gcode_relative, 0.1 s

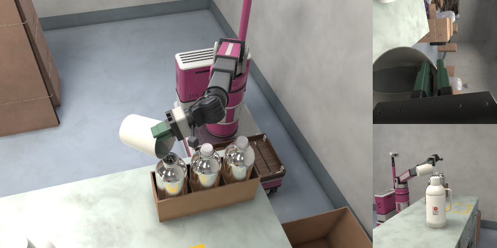R 710 -563 1238, 4 -96 -28, 3 -28 96, 11. Camera 1358 -646 1997, -65 18 -74, 26 97 0

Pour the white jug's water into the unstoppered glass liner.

G91 G1 X0.6 Y0.1 Z0.2 A-0.4 B0.0 C0.0 S0.0
